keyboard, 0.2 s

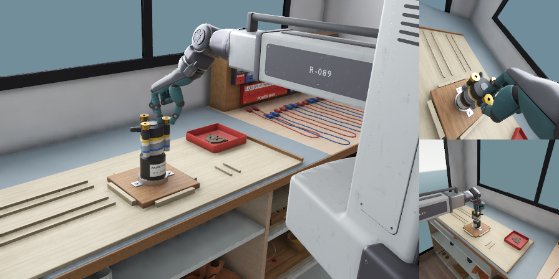R -97 373 1040, 1 100 -1, -94 2 35, 16, tips 14 32 122, 24 61 123, 7 64 123, -8 28 67, -16 30 58. Base. Camera 572, 1 38 92, 100 -3 0

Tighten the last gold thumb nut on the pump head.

> a1 r1 w1 e24 x15 little 0 1 -1
